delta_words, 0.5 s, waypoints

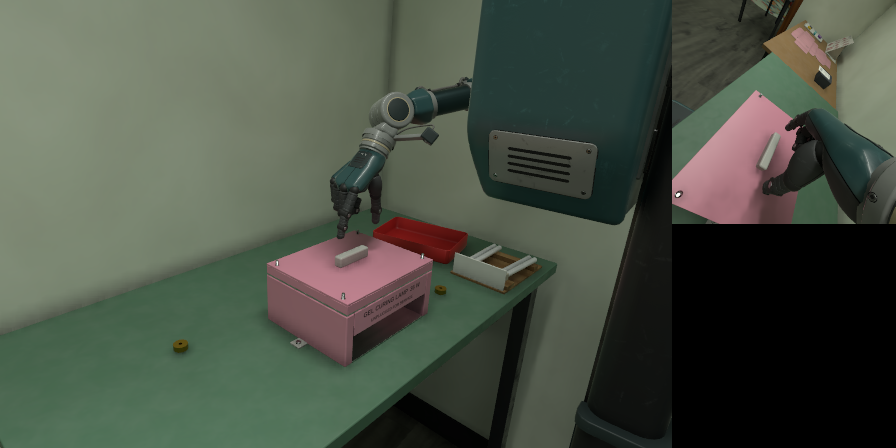R 52 327 842, 1 100 0, -67 1 -75, 61, tips 15 -5 124, 15 99 125, 6 43 74, -10 40 66, -21 39 60. Camera 1322, 1 36 93, 100 -3 0

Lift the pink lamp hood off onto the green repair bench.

R left 12 down 14 near 11 cw 1 close 1t500500500i500499500m500500500r500500500l500500500
